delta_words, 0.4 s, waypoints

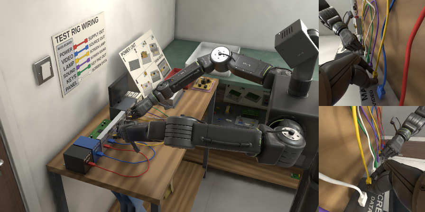R -121 813 1211, -71 65 26, -38 -3 -93, 3, tips 11 28 104, 13 48 106, 6 38 53, -8 36 47, -18 35 43. L -179 812 1065, -70 66 29, -37 2 -93, 3, tips 11 -28 104, 13 -48 105, 5 -38 53, -8 -36 48, -18 -35 43. Base. Camera 851, 0 53 85, 100 -1 0

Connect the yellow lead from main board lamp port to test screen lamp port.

R left 7 away 3 tipaway 1 tipright 1 close 3t502513496i502488495m500500500r500500500l501500501 L left 8 down 1 away 2 tipnear 1 close 3t503481493i503518492m500500501r500500500l500500500 B500500500
